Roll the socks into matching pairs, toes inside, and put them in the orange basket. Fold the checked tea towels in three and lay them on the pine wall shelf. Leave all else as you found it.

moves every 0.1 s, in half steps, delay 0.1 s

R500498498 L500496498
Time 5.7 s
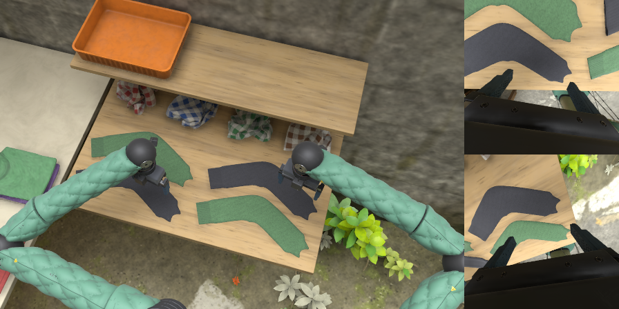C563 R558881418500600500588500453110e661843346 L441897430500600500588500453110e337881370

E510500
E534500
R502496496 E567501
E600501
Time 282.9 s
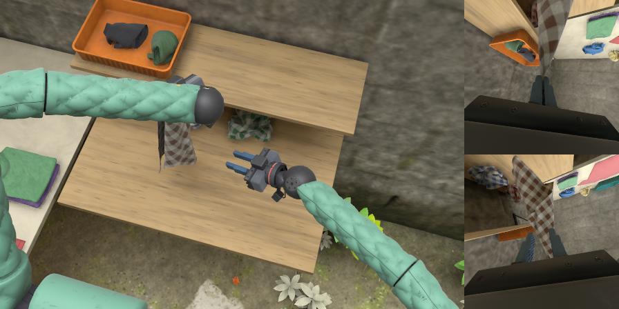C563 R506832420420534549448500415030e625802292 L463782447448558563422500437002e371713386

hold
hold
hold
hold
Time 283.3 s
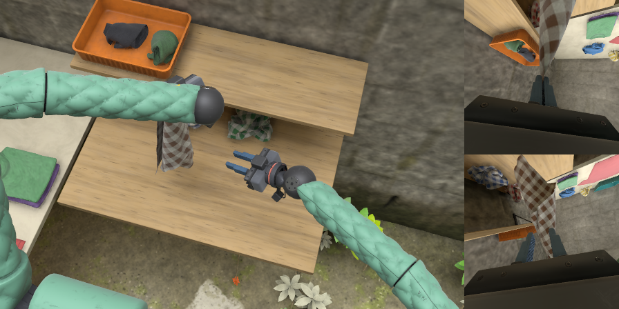C563 R506832420420534549448500415030e625802292 L463782447448558563422500437002e371713386

hold
hold
hold
hold
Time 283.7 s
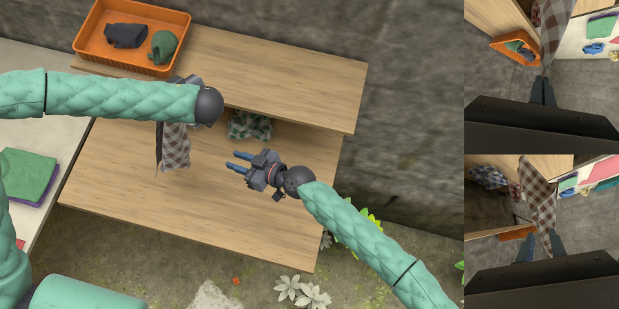C563 R506832420420534549448500415030e625802292 L463782447448558563422500437002e371713386

hold
hold
hold
hold
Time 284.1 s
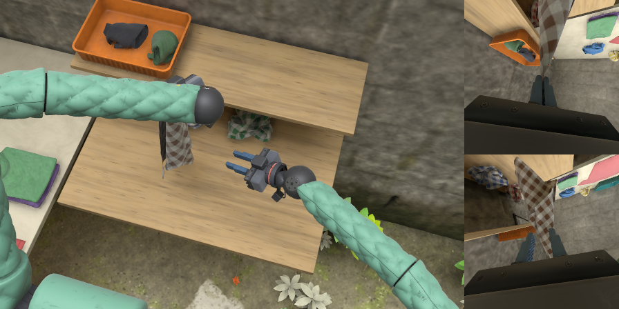C563 R506832420420534549448500415030e625802292 L463782447448558563422500437002e371713386

hold
hold
hold
hold
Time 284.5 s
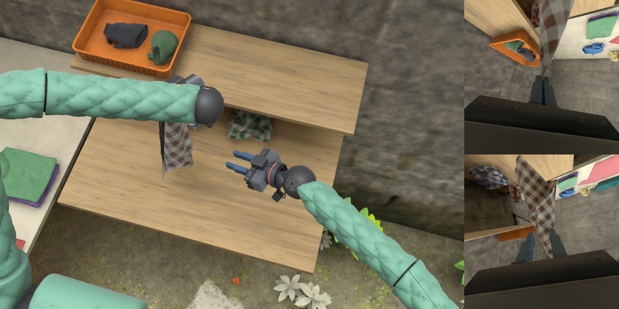C563 R506832420420534549448500415030e625802292 L463782447448558563422500437002e371713386

hold
hold
hold
hold
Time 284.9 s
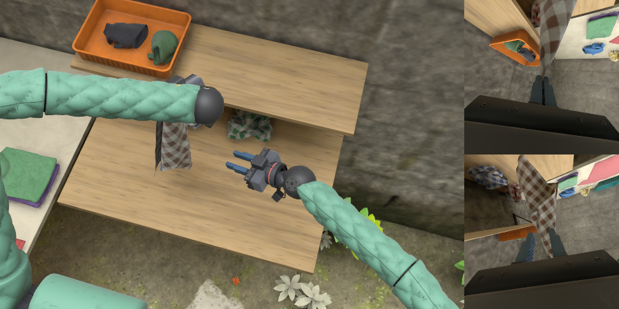C563 R506832420420534549448500415030e625802292 L463782447448558563422500437002e371713386

hold
hold
hold
hold
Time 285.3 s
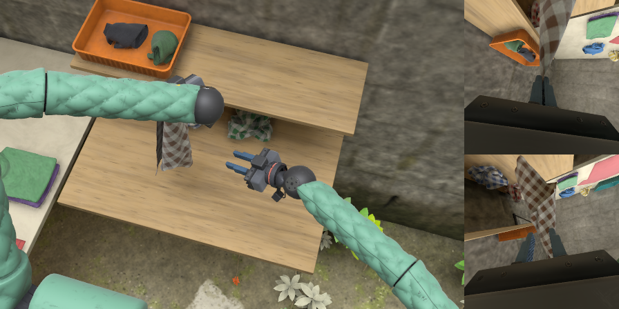C563 R506832420420534549448500415030e625802292 L463782447448558563422500437002e371713386

hold
hold
hold
hold
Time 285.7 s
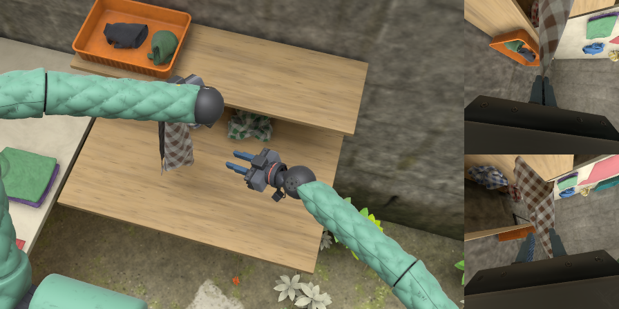C563 R506832420420534549448500415030e625802292 L463782447448558563422500437002e371713386

hold
hold
hold
hold
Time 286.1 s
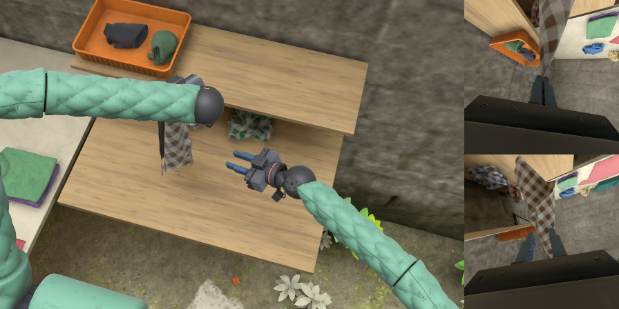C563 R506832420420534549448500415030e625802292 L463782447448558563422500437002e371713386

hold
hold
hold
hold
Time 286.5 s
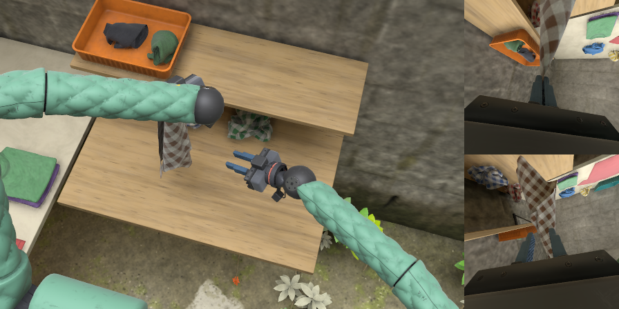C563 R506832420420534549448500415030e625802292 L463782447448558563422500437002e371713386

hold
hold
hold
hold
hold
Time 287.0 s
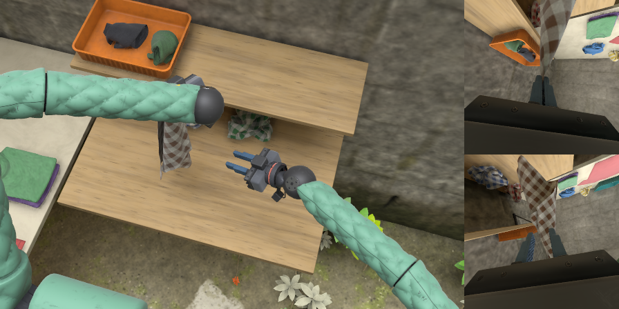C563 R506832420420534549448500415030e625802292 L463782447448558563422500437002e371713386

hold
hold
hold
hold
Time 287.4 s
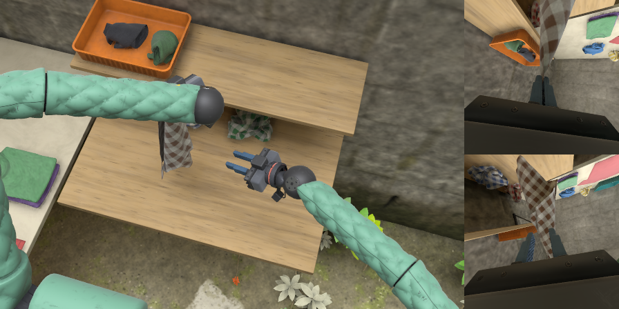C563 R506832420420534549448500415030e625802292 L463782447448558563422500437002e371713386

hold
hold
hold
hold
